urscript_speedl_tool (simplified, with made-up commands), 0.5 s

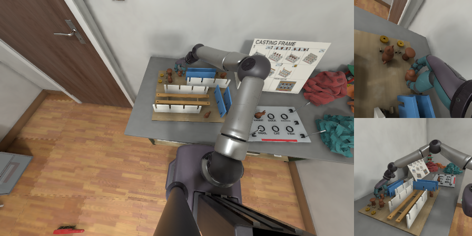R 25 633 684, 0 100 -1, -77 0 63, 26, tips 15 27 124, 24 67 125, 6 68 126, -10 43 56, -22 42 51. Base. Camera 671, 0 90 44, 100 0 0

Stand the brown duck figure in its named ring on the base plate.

speedl(in_tool([-0.008, -0.054, -0.167, -0.01, -0.01, 0.34]), a=5)
rq_move(227)
set_thumb([0.000, 0.000, 0.000])
set_index([0.000, 0.000, 0.000])
set_middle([0.000, 0.000, 0.000])
set_ring([0.000, 0.000, 0.000])
set_little([0.000, 0.000, 0.000])
set_base([0.000, 0.000, 0.000])
